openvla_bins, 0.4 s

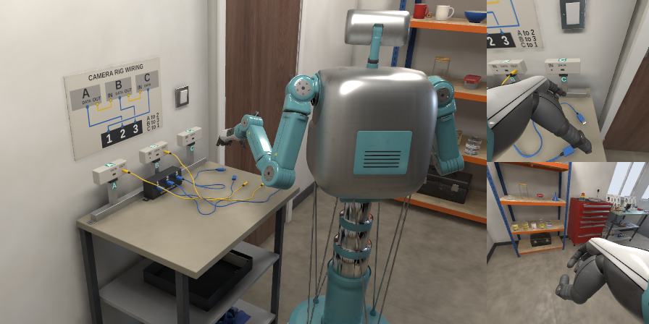R 777 -165 2069, -20 54 82, 95 -10 30, 10, tips 18 30 107, 17 65 108, 7 44 74. L -53 -72 1964, 8 50 86, 99 8 -14, 72, tips 15 12 123, 15 -106 124, 6 -44 74. Base. Camera 860, 2 -92 -39

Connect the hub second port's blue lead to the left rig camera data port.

128 128 128 128 128 128 25 128 128 128 128 128 128 128 128 128 127 142 119 121 115 124 191 128 128 128 128 128 128 128 128 128 128 128 128
